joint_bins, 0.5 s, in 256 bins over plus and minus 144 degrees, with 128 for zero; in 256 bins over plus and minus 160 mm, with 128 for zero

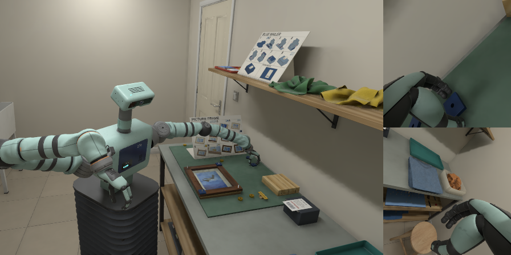R joints 65 119 -31 123 128 -79 57, 408 -357 1153, 0 0 -100, 100 3 0, 33, tips 13 17 105, 20 62 105, 6 62 105. L joints 59 81 -84 34 115 -40 38, 475 770 851, 0 0 -100, -57 -82 0, 44, tips 13 -11 105, 20 -67 105, 5 -68 105. Torso joints 218. Base. Camera 927 -808 1635, -49 81 -33, 84 54 5

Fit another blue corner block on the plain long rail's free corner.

128 128 128 128 128 128 128 103 128 128 128 128 128 128 128 128 128 128 128 128 128 128 128 128 65 128 123 128 128 135 128 128 135 128 128 128 128 128
